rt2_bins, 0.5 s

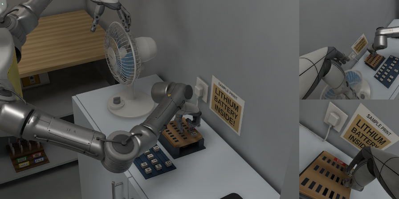R 732 -14 884, 1 0 -100, 96 27 1, 13, tips 15 30 134, 16 72 135, 7 47 80, -11 44 71. L 464 144 1248, 0 0 -100, -100 0 0, 104, tips 9 10 133, 25 -112 135, 6 -113 135, -11 -113 131. Base. Camera 355 -1420 1990, 13 82 -56, 99 -16 1

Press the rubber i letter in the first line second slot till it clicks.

0 128 128 120 128 128 128 220 128 128 128 128 128 128 128 128 128 128 128 128 128 128 128 128 128 128 0 128 128 128 128 128 128 128 128 128 128 128 128 128 128 128
